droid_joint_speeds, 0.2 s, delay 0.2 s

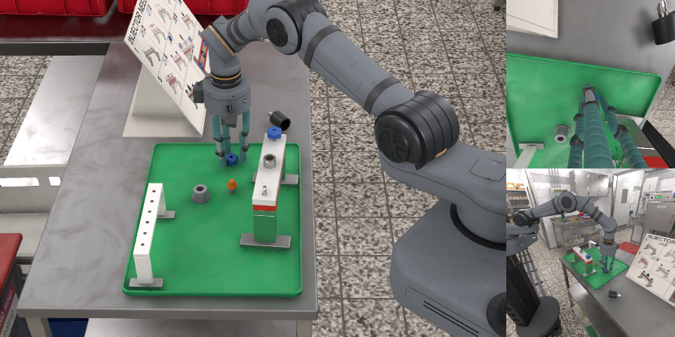R joints -7 13 66 61 -17 61 -24, 697 -40 31, 0 -1 -100, 2 -100 1, 38. Torso joints 860. Camera -260 906 1090, 53 -56 -63, -74 -67 -3

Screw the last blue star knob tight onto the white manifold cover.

[0.01, -0.01, 0.02, -0.03, -0.01, 0.02, 0.00, 0.87, 0.000]
